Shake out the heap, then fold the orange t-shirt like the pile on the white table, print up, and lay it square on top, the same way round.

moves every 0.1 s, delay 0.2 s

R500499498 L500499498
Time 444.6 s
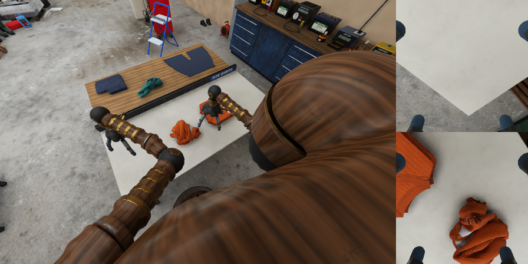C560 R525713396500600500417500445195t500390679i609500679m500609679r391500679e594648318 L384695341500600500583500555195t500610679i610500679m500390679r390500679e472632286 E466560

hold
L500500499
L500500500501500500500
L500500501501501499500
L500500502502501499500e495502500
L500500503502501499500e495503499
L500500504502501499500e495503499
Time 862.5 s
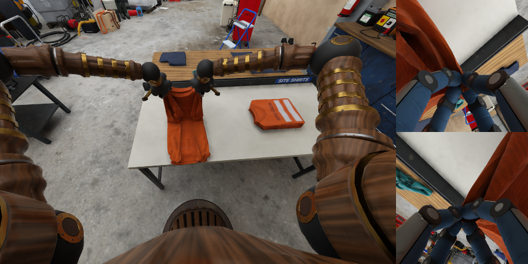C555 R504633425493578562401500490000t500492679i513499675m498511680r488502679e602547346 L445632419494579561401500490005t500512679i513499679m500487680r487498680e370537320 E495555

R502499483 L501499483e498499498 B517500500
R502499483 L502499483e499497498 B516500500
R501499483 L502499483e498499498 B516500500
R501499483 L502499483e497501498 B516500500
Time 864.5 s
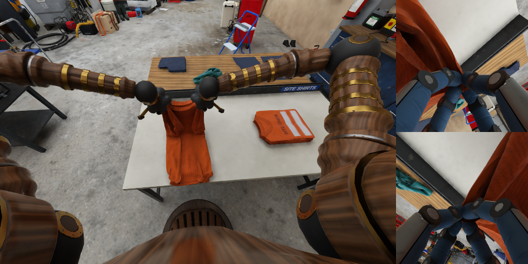C555 R506633394493579561401500489000t500492679i513499675m498511680r488502679e609545343 L448633388494579561401500490005t500512679i513499679m500487680r487498680e363533312 E495555

R501499490 L501499490 B509500500
R501499491e499498500 L501499491 B508500500
R501499492e499497500 L501499492 B507499500
R501499492 L501499492 B507499500
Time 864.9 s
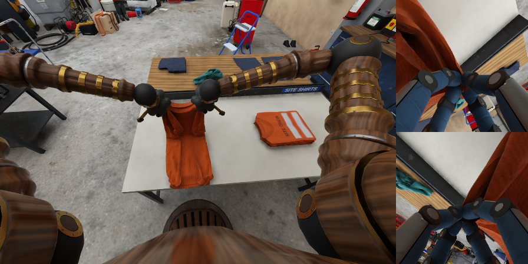C555 R506633391493579561401500490000t500492679i513499675m498511680r488502679e610545342 L448632384494579561401500490005t500512679i513499679m500488680r487498680e362533312 E495555

R501499492 L501499492 B506500500
R501500493 L501500493 B506500500
R500500494 L500500494 B505500500
R501499495 L501499494 B505500500
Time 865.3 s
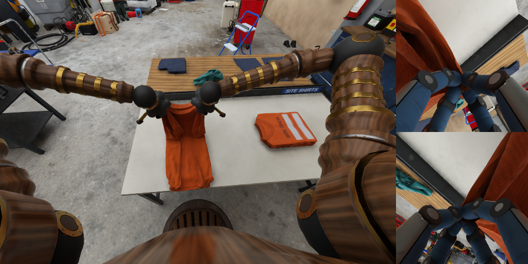C555 R506632388494579561401500490000t500492679i513499675m498511680r488502679e609544342 L448632381494579561401500490004t500512679i513499679m500488680r487498680e362533311 E495555

R501499495 L501499495 B504500500
R501499495 L501499495 B503500500
R500499496 L501499496 B502500500
R500499497 Le503498502 B502500500
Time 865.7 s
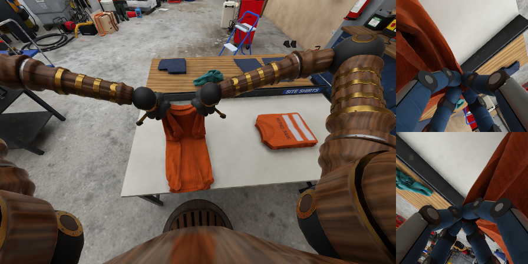C555 R507632386494579561401500490000t500492679i513499675m498511680r488502679e610544342 L448632379494579561401500490004t500512679i513499679m500488680r487498680e362533310 E495555

R500499497 L500499498
hold
L500499498
hold
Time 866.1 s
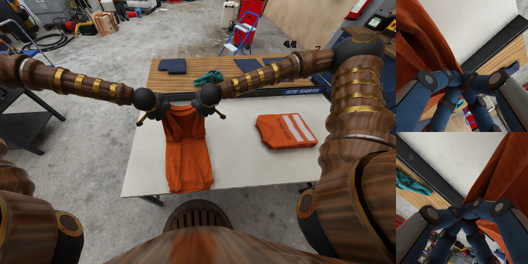C555 R506633385494579561401500490000t500492679i513499675m498511680r488502679e610544342 L448632378494579561401500490004t500512679i513499679m500488680r487498680e362532310 E495555

hold
hold
hold
hold
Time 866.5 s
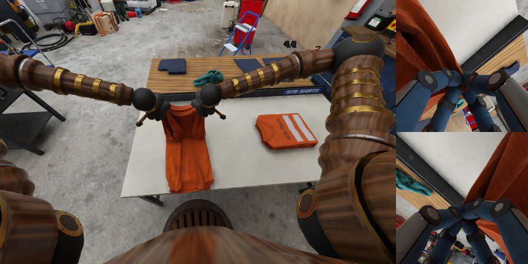C555 R507633385494579561401500490000t500492679i513499675m498511680r488502679e610544342 L448632378494579561401500490004t500512679i513499679m500488680r487498680e362532310 E495555

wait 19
R500501501 L500501501
R498508513497500500500 L498508513497500500500
R497516525493500499500 L497516526493500499500
R496521532492500499500 L496521532492500499500
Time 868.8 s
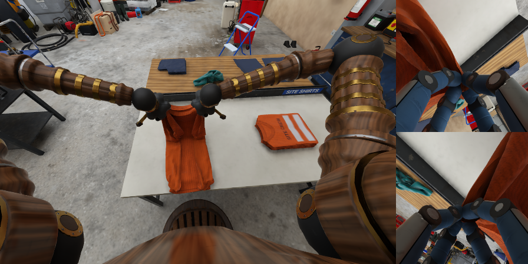C555 R506633386494579561401500490000t500492679i513499675m498511680r488502679e609545342 L448633380494579561401500490004t500512679i513499679m500488680r487498679e362533311 E495555

R496522532492500499500e489511507 L495522532492500499500e510512513
R496521529492499500500e487511507 L496521530492500499500e512511514
R496519528493499500500 L496520528493500499500e513514515
R497521528493500499500 L497521528493500499500e512517515
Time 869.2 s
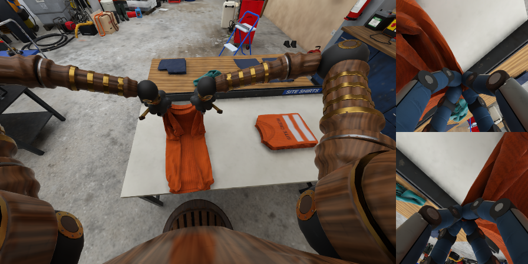C555 R505643399495586551401500490000t500492679i513499675m498511680r488502679e605550345 L446643393495586550401500490004t500512679i513499679m500488680r487498680e366538316 E495555

R497522528492500499500 L496522529493500499500e515520517
R496523529492500500500 L497523529492500499500e517523518
R497523529492500499500 L497524529492500499500e520524519
R497524529492500499500 L497525528492500499500
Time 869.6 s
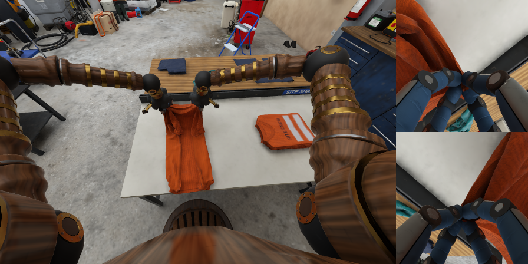C555 R503653412496592539401500489000t500492679i513499675m498511680r488502679e597557349 L445653406496592540401500489004t500512679i513499679m499488680r487498680e372545323 E495555

R497525528491500499500 L497524528492500499500
R498525527492500499500 L497524527491500499500m501544463
R497524527492500499500 L497524527491500499500
R497523525492500499500 L497523524492499499500
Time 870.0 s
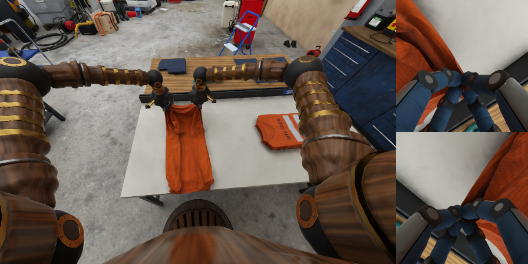C555 R502665425498597526401500489000t500492679i513499675m498511680r488502679e586567352 L443665419497596527401500490004t500512679i513499679m499488680r487498680e381557330 E495555

R498522522492500499500 L498522522493499500500e534529516
R498520519494500499500 L498520520494500500500e535526514
R498518518496500500500 L498518518495500500500
R499517516497500500500 L498517516496500500500
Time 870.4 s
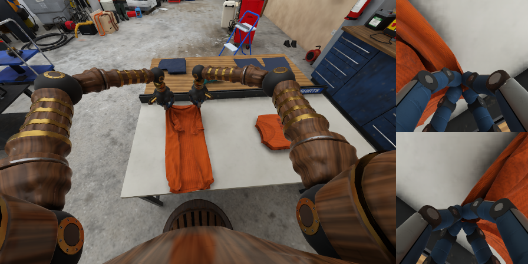C555 R501676435499599513401500489000t500492679i512499675m498511680r488502679e570577353 L442676429499599513401500489004t500512679i512499679m499488680r487498680e394569336 E495555

R499517515497500499500 L499517514497500500500
R499516511497500499500 L499516511497500500500
R499516506497500499500 L499515507497500500500
R501515501498500499500 L500515501497500500500
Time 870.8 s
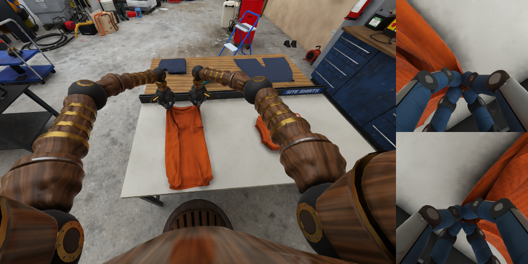C555 R500684443499600506401500489000t500492679i512499675m498511680r488502679e552585352 L441684436499600506401500489004t500512679i512499679m499488680r487498680e407580339 E495555

R501514496498501499500 L501515497498500500500
R502512493498501499500 L501512495499500500500
R501509491499500499500t500531477i468501475m502456463 L501509495499500500500i457501465m501543464r544502464
R501503491t500520484i478501483m502468474r530498476 Lt500479484i469501476m501531475r532502475
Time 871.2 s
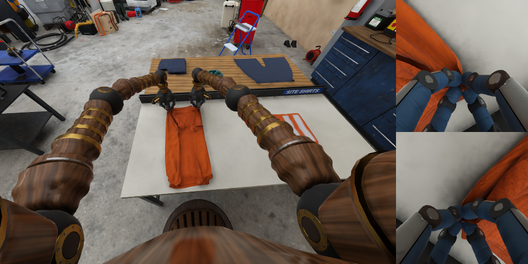C555 R499692444499600501401499489000t500492679i512499675m498511680r488502679e533592348 L441691437500600501401500489004t500512679i512499679m499488680r487498680e414586340 E495555

R503498493t500498495i498501497m502495492r505498493 Lt500499494i494501492m501506491r507502491
Rt500484501i513501504m502514499r487498500 L501498498t500514500i512500500m501487499r488502499
Rt500481501i516502506m502517500r483499502 Lt500516501i515500501m501484500r485502500
Rt500484502i517502506m502518502r483500504 Lt500515503i516500503m500483503r484501503
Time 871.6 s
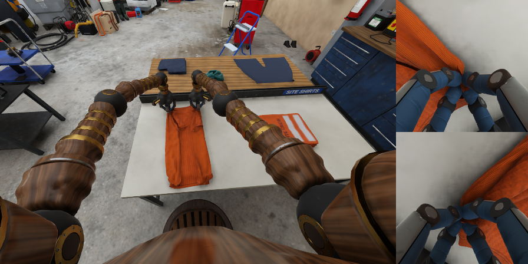C555 R499694444500600500401500489003t500489677i513498673m498512678r488500676e528593346 L441694437500600500401500489007t500514677i514500677m499487677r486499677e416587340 E495555

Rt500494500i507501502m500508501r492500501 Lt500505501i508500502m500492502r493500502
Ri501500500m500502500r499500500 Li502500501m500499501
R503497493t500501500m500499500 Lt500498499i499500500r501500500
hold
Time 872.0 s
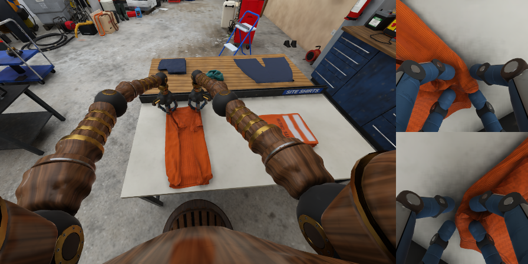C555 R499694444500600500401500489037t500472679i529500679m500529679r472500679e528593346 L441694437500600500401500489038t500529679i528500679m500471679r472500679e416587340 E495555

Rm500499500 Lt500499500
hold
Rt500498500i502500500m500502500r497500500 L500498497t500502500i502500500m500497500r498500500
R502492494e512497504 L500493497
R501487493t500498500r498500500e528492510 L501488496t500502500m500498500
R503480491 L502481494e499490503
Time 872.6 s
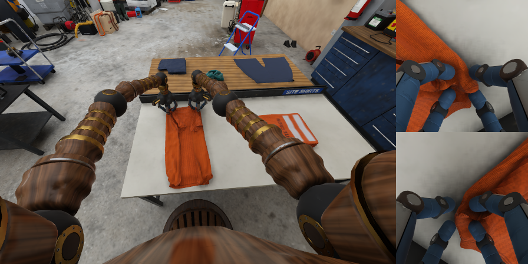C555 R499694444500600500401500489037t500472679i528500679m500528679r472500679e531592347 L441693436500600500401500489037t500528679i528500679m500472679r471500679e415587340 E495555

R504475489 L502476493e495486503
R503472490 L501473493
R502475490t500497500i503500500m500503500r497500500 L501476491499500500500t500503500i503500500m500497500r497500500
R504477489 L497478489
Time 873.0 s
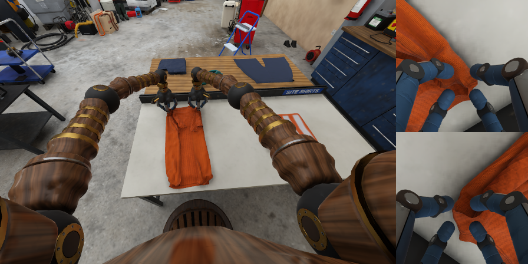C555 R500685441501600501401501489040t500470679i530500679m500530679r470500679e550584353 L441685435500600501401500489040t500530679i530500679m500470679r470500679e407579340 E495555

R509481488t500498500i502500500m500502500r498500500 L494482487m500498500r498500500
R516483486 L488484483
R522483484 L484483480e477487493
R527484481 L480484476
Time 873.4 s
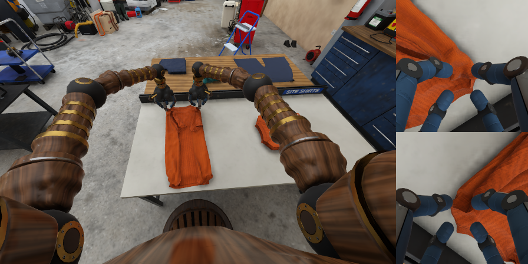C555 R503676437501600501401501489045t500468679i532500679m500532679r468500679e565578354 L440676430500600500401500489045t500532679i532500679m500468679r468500679e398572337 E495555

R527486481 L479485476
R518492488 L486491485
R506497496 L496497495
hold
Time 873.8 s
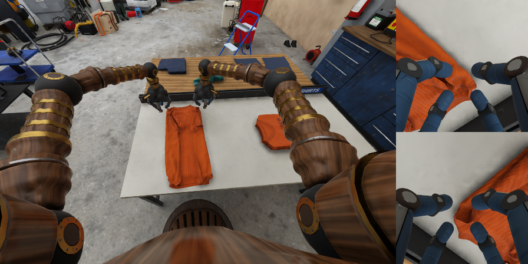C555 R513670430500600501401500489045t500468679i532500679m500532679r468500679e581573353 L431670421500600501401500489045t500532679i532500679m500468679r468500679e385565332 E495555

R500500500
hold
hold
R501497497 L500497499
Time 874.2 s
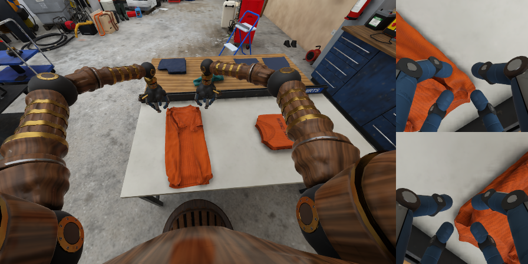C555 R514670430500600500401500489045t500468679i532500679m500532679r468500679e581573352 L431670421500600500401500489045t500533679i532500679m500468679r468500679e385566332 E495555

L500498500
hold
hold
R500499499
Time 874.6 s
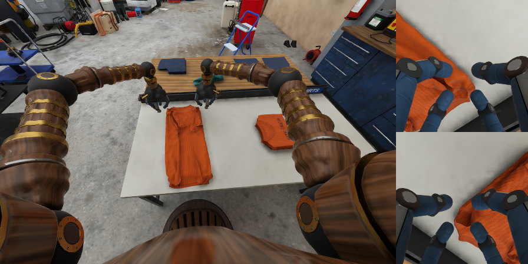C555 R514669430500600500401500489045t500468679i532500679m500532679r468500679e581573352 L431670421500600500401500489045t500533679i532500679m500468679r468500679e385566332 E495555

hold
R504499493500498500500 L503500493500502500500
R510500485500494500500e512499497 L508502484500506500500
R515501479500492500500e520498495 L513504477500508500500
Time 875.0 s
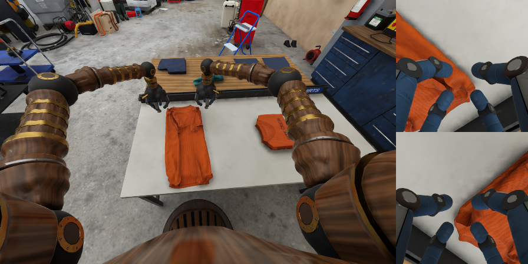C555 R514669430500600500401500489045t500468679i532500679m500532679r468500679e582573352 L431670421500600500401500490045t500533679i532500679m500468679r468500679e385566332 E495555

R516501477500491500500e523499493 L515504475501509500500
R516502477500491500500e521501494 L514505475500509500500
R515502478499491501500e519501494 L513505475500509500500
R515502478499491501500 L513505475500509500500
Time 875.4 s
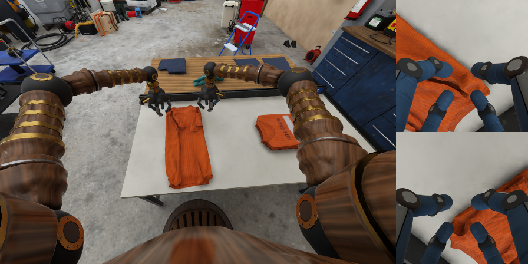C555 R520671421500600501403501477045t500468679i532500679m500532679r468500679e593571349 L436672412500600501400500502045t500532679i532500679m500468679r468500679e380565329 E495555

R515501478500491500500 L512504476499509500500e499499499
R515501478500491500500 L513505476499509500500
R515501478499491500500 L514505476500509500500
R512502483499493500500 L510505480500507500500
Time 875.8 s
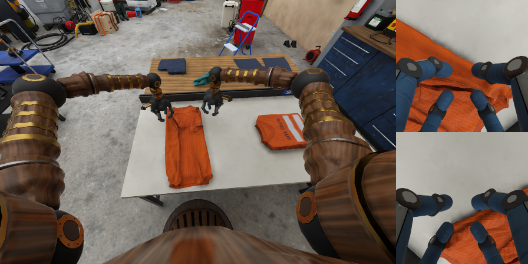C555 R526673413500600501406500465045t500468679i532500679m500532679r468500679e602571346 L440676403500600500401500514045t500532679i532500679m500468679r468500679e378565328 E495555

R505500492 L504501490
hold
hold
hold
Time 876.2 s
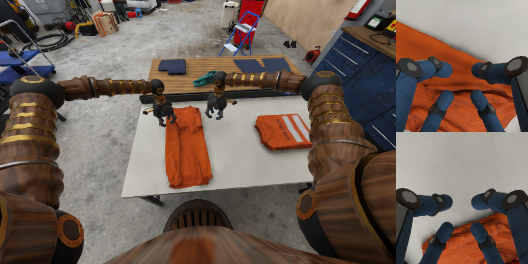C555 R530674407500600500410500456045t500468679i532500679m500532679r468500679e608572343 L444678395499600501403499524045t500532679i532500679m500468679r468500679e376565327 E495555

hold
hold
R500499499 L500499499
L500500500
hold
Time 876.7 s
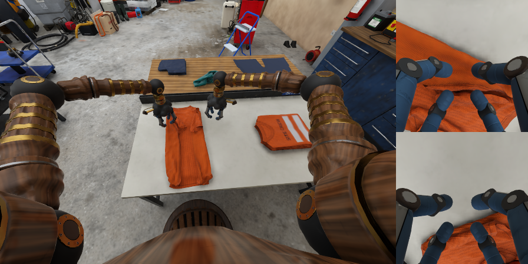C555 R530674407500600500410500456045t500468679i532500679m500532679r468500679e608572343 L444678395500600500403500523045t500532679i532500679m500468679r468500679e377565327 E495555

hold
hold
R508499498 L501509499500502500500t500499499i497500499m500502499r503500499
R517499496 L503519499500504500500t500493497i490500496m500510496r510500496
R520500496 L505522500500504500500t500499500i497500499m500502499r503500499
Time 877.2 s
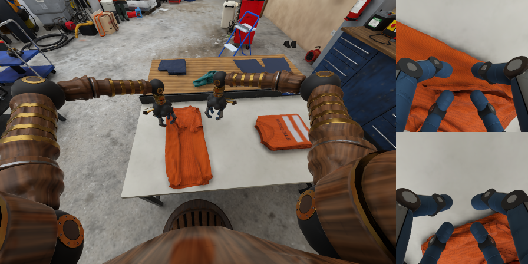C555 R530674407500600500410500456045t500468679i532500679m500532679r468500679e609572343 L445679396500600500403500524045t500532679i532500679m500468679r468500679e377567327 E495555

R519500496 L506518501500504500500t500494498i491500496m500509496r509500496
R518499496 L507515500501503500500t500502502i503500502m500497502r496500502e510511505
R517499496e508498496 L508512500501503500500t500499500i498500500m500502500r502500500e512509506
R515499496 L510509501t500494497i491500496m500509496r509500496e514509507
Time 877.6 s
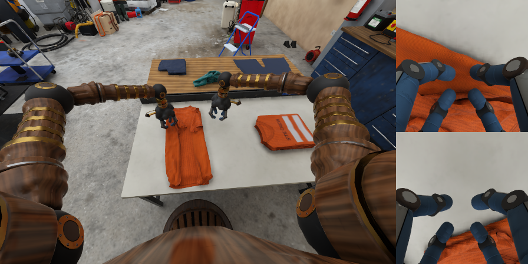C555 R539674405500600500410500456045t500468679i532500679m500532679r468500679e615572339 L447688396500600499405500530032t500527677i524500676m500475676r476500676e380573329 E495555

R514498496 L513506502500501500500t500501501i504500502m500496502r497500502
R512499497 L516504503i507500503r493500503
R510500497 L519504503m500492504
R507499498 L520503504
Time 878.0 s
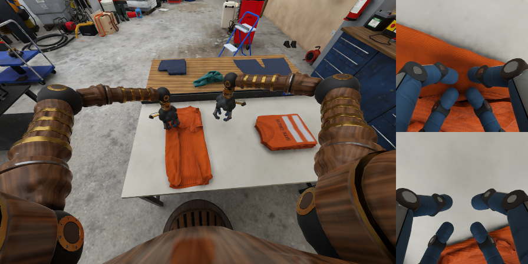C555 R545675404500600500410500456045t500468679i532500679m500532679r468500679e620571337 L452693397500600500405500532031t500527677i524500677m500476677r476500677e386576332 E495555

R504499498 L521502504
L520501506e521505509
L521501507e524504510
L520501509m500499500
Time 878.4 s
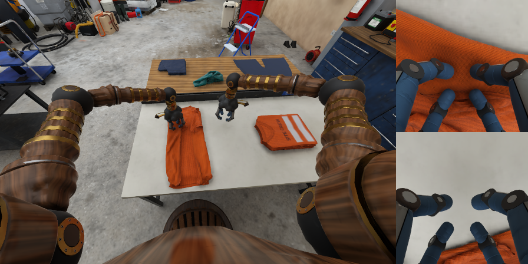C555 R548675404500600500410500456045t500468679i532500679m500532679r468500679e621571336 L461694399500600499405500532039t500529679i530500679m500471679r471500679e393578335 E495555

L520501509
L520501509
L518500509m500498500
L516500509
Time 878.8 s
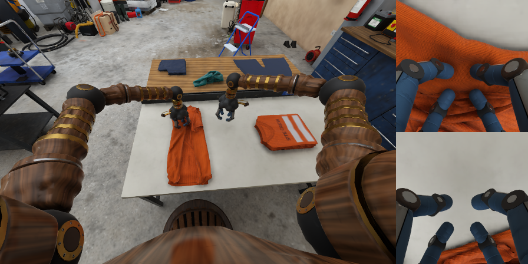C555 R548675404500600500410500456045t500468679i532500679m500532679r468500679e621571336 L470695404500600500405500532039t500529679i530500679m500471678r471500679e402580338 E495555

L516499509m499498501
L516499510m499498501e523504505
L514499510e523504505
L511499509m499498501r498500500e521505504
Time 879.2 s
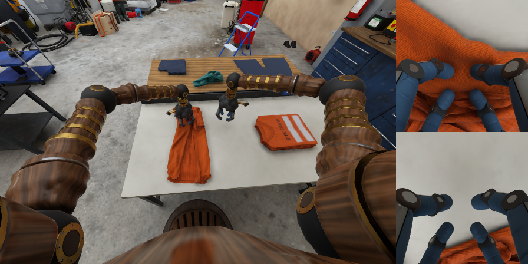C555 R548675404500600500410500456045t500468679i532500679m500532679r468500679e621571336 L477695408500600499405500532039t500529679i530500679m500471678r471500679e411582340 E495555

L507498507
L504489506
L502478505r499500501
L500470504
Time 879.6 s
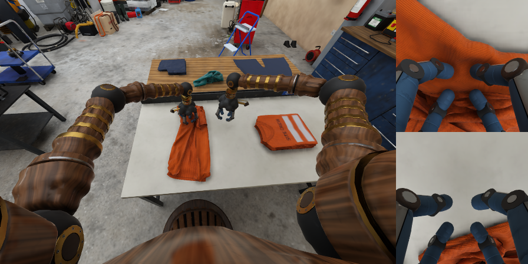C555 R548675404500600500410500456045t500468679i532500679m500532679r468500679e621571336 L482694412500600499405500532040t500529679i530500679m500470679r470500678e416582342 E495555

L499470502m500501500r501500500e500485502
L497478500
L495486499
R498499499 L491491497
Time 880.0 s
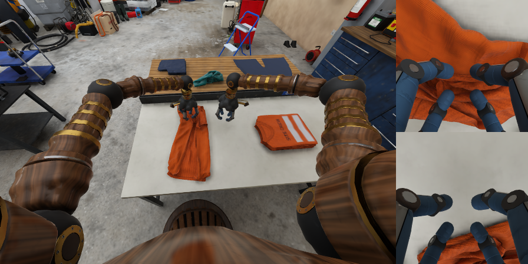C555 R548675404500600500410500456045t500468679i532500679m500532679r468500679e621571336 L482682414500600500405500532041t500529679i530500679m500469679r469500679e414575342 E495555

R495500498 L487492497
R491501496 L482492497
R488501495 L478492496
R485501495 L474493495e484495496
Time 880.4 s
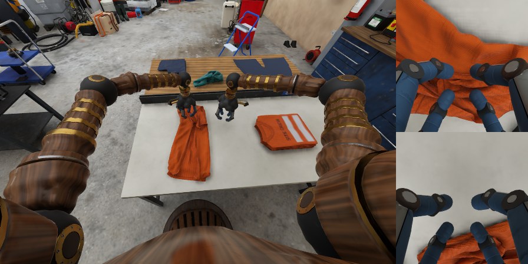C555 R547675403500600500410500456045t500468679i532500679m500532679r468500679e620571336 L478679414500600500405500532040t500529679i530500679m500470679r470500679e409573341 E495555

R483502495 L471494494e482495495
R481504494 L467495494e477498492
R480504493e485504509 L464496493e475500490
R478504492 L460496493e474498489
